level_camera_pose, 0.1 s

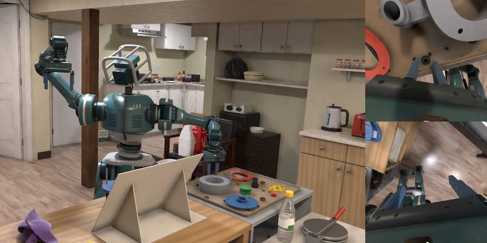R -581 185 1751, 0 100 0, -100 0 0, 110. L 189 614 1862, 0 100 -2, -97 -1 -26, 31. Base. Camera 652, 1 18 98, 100 -5 0
R355546688500600500400500500110 L547654716500600498403499474031 B500500500

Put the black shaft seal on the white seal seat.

hold
